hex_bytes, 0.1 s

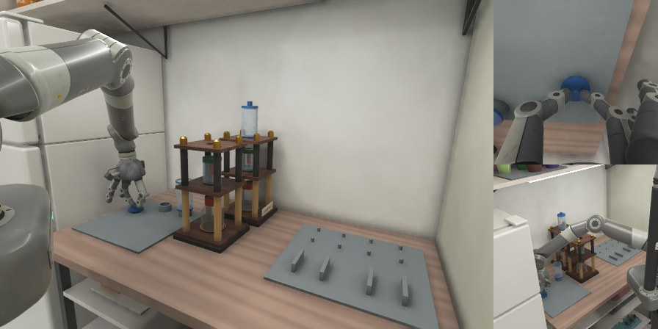R -421 374 994, 5 99 9, -88 0 47, 12, tips 0 -19 175, 30 112 166, 0 16 178, -30 111 168. Base. Camera 417, 0 21 98, 100 -2 0

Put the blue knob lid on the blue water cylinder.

7EE7F679780380180EFFF8008008008007E18178008008008007F480B800800800
